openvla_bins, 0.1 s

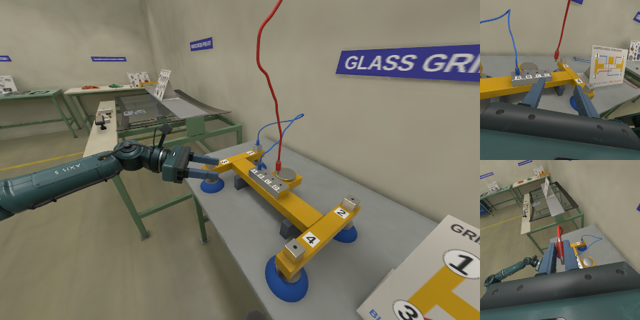R 137 -354 112, -38 -5 92, 91 -22 36, 15. L -72 22 444, 97 16 20, 9 53 -85, 56. Base. Camera 524, 0 -85 -52

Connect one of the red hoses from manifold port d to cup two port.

128 128 128 128 128 128 2 133 128 129 128 128 128 129 128 128 128
